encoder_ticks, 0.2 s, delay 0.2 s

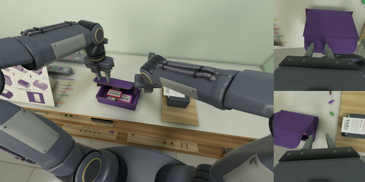R joints -60 25 -19 107 -25 43 45, 417 37 938, 40 13 -91, 20 -98 -5, 44. L joints -10 10 -2 98 -20 76 7, 413 236 966, 0 0 -100, -12 -99 0, 36. Torso joints 398. Base. Camera 45 14 1403, 59 10 -80, 17 -98 0
1369,2328,1833,3261,1762,2533,2563,44,1938,2159,2030,3162,1817,2913,2122,36,398,0,0,2048

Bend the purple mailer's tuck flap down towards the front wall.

1695,2311,2058,3238,1969,2468,1943,55,1950,2132,2021,3267,1806,2834,2134,36,398,0,0,2048
